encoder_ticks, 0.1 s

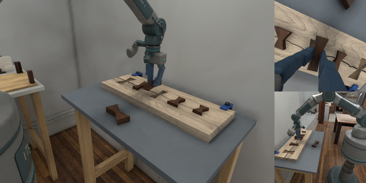R joints -18 58 72 0 49 -4, 678 214 86, 0 0 -100, -38 93 0, 19. Torso joints 245. Base. Camera 248 -459 405, 43 80 -41, 89 -46 2
1841,2713,2867,2051,2609,2001,19,245,0,0,2048

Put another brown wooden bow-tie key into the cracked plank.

1857,2766,2773,2043,2643,2047,0,245,0,0,2048
